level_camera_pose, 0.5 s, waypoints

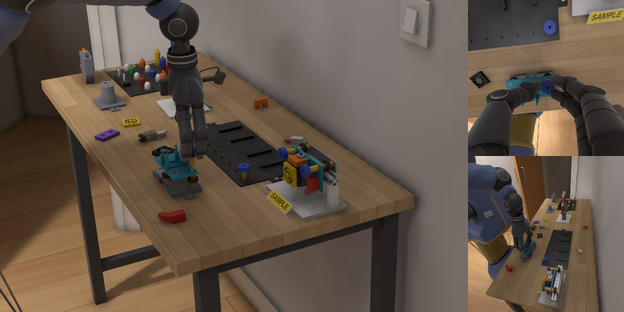R -124 662 1465, 1 100 0, 25 0 -97, 15, tips 0 -19 177, 15 19 178, -15 19 178. Base. Camera 759, -2 42 91, 100 5 0
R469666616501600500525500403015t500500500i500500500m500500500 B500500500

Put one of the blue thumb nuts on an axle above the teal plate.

R469667616500600501526500403001t500506498i500496498m500494498
